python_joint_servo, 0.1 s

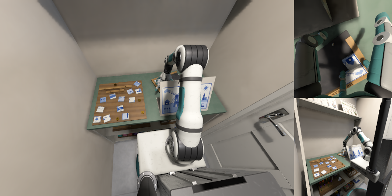R joints 9 43 89 5 59 -30, 613 -67 58, -16 10 -98, 94 32 -12, 129, tips 0 -73 148, 105 -34 135, 43 59 148, -43 59 148, -105 -34 135. Torso joints 644. Base. Head -8 56. Camera 13 177 778, 55 -8 -83, -13 -99 0
arm.servo_j([0.155, 0.745, 1.546, 0.088, 1.022, -0.526])
arm.gripper.move(0.129)
arm.move_thumb(0.000, -0.073, 0.148)
arm.move_index(0.105, -0.034, 0.135)
arm.move_middle(0.043, 0.059, 0.148)
arm.move_ring(-0.043, 0.059, 0.148)
arm.move_little(-0.105, -0.034, 0.135)
torso.move(0.644)
base.move(0.000, 0.000, 0.000)
head.move(-0.135, 0.977)

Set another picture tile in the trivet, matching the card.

arm.gripper.move(0.158)
arm.move_thumb(0.000, -0.089, 0.147)
arm.move_index(0.086, -0.028, 0.146)
arm.move_middle(0.053, 0.073, 0.146)
arm.move_ring(-0.053, 0.072, 0.147)
arm.move_little(-0.086, -0.028, 0.146)
head.move(-0.136, 0.977)
